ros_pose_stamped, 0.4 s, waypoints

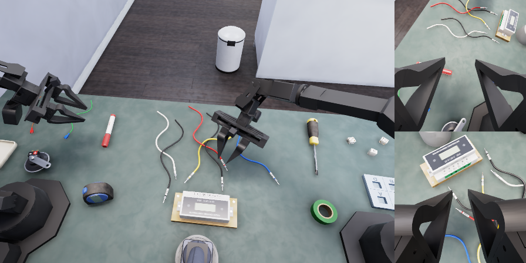R 240 -52 103, -51 32 -80, 47 88 5, 24. L 285 339 184, 13 -64 -76, -94 -32 11, 46. Camera -69 -4 627, 59 6 -80, 10 -99 1
right_pose: {position: {x: 0.2403, y: -0.0519, z: 0.1033}, orientation: {x: -0.224, y: -0.922, z: -0.100, w: 0.299}}
right_gripper: {position: 0.0237}
left_pose: {position: {x: 0.2846, y: 0.3386, z: 0.1840}, orientation: {x: 0.772, y: -0.530, z: 0.250, w: 0.245}}
left_gripper: {position: 0.0464}

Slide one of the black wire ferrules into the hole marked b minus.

right_pose: {position: {x: 0.2266, y: -0.0499, z: 0.0866}, orientation: {x: -0.091, y: -0.948, z: -0.065, w: 0.298}}
right_gripper: {position: 0.0238}
left_pose: {position: {x: 0.2765, y: 0.3161, z: 0.1739}, orientation: {x: 0.683, y: -0.645, z: 0.238, w: 0.247}}
left_gripper: {position: 0.0405}
